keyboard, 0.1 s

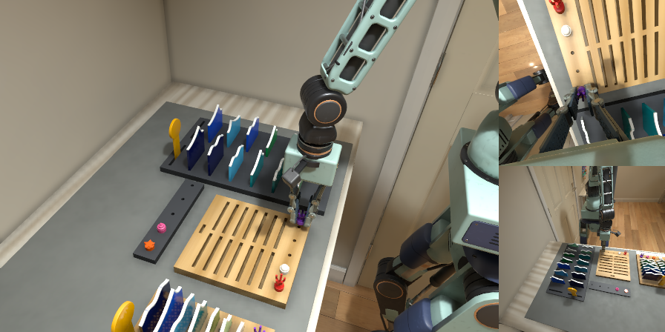R 133 619 569, 0 100 1, -95 0 33, 17. Base. Camera 688, 2 65 76, 100 -4 0

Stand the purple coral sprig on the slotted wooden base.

> f2 x17
